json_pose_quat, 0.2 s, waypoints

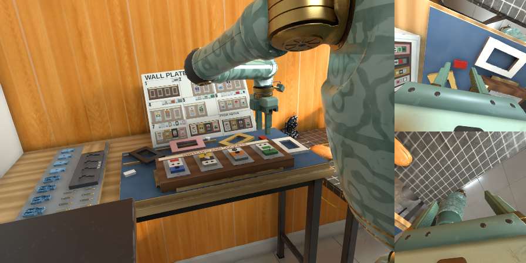R 465 -242 113, 0 0 -100, 0 -100 0, 110. L 500 252 61, 0 0 -100, -90 -44 0, 46. Base. Camera -437 348 408, 93 14 -34, 12 -99 -8
{"right": {"position": [0.465, -0.242, 0.113], "rotation": [0.001, 1.000, 0.001, 0.000], "gripper": 0.110}, "left": {"position": [0.500, 0.252, 0.061], "rotation": [0.001, 0.849, -0.528, 0.000], "gripper": 0.046}, "base": [0.000, 0.000, 0.000]}

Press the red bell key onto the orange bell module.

{"left": {"position": [0.499, 0.253, 0.057], "rotation": [-0.001, 0.850, -0.527, 0.003]}}
